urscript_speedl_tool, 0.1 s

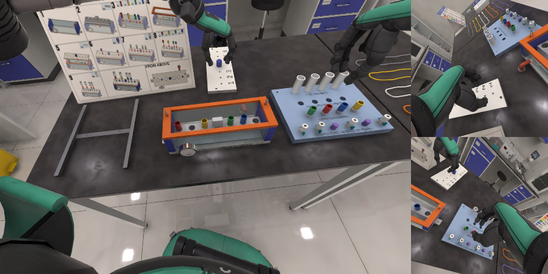R 263 218 292, 1 100 -1, -4 1 100, 23, tips 15 28 124, 23 66 125, 6 66 125, -10 40 66, -21 40 60. L 25 306 496, 2 100 0, -97 2 -23, 36, tips 15 -21 125, 23 -72 125, 6 -72 125, -10 -40 66, -21 -39 60. Base. Head 17 46. Camera 1232, -4 83 56, 100 5 0

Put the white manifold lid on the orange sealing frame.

speedl(in_tool([0.000, 0.000, 0.000, 0.00, 0.00, 0.00]), a=5) # right
rq_move(194) # right
set_thumb([0.000, 0.000, 0.000]) # right
set_index([0.000, 0.000, 0.000]) # right
set_middle([0.000, 0.000, 0.000]) # right
set_ring([0.000, 0.000, 0.000]) # right
set_little([0.000, 0.000, 0.000]) # right
speedl(in_tool([-0.072, -0.029, 0.015, 0.00, -0.03, -0.72]), a=5) # left
rq_move(159) # left
set_thumb([0.000, 0.000, 0.000]) # left
set_index([0.000, 0.000, 0.000]) # left
set_middle([0.000, 0.000, 0.000]) # left
set_ring([0.000, 0.000, 0.000]) # left
set_little([0.000, 0.000, 0.000]) # left
set_base([0.000, 0.000, 0.00])
set_head([0.00, 0.00])
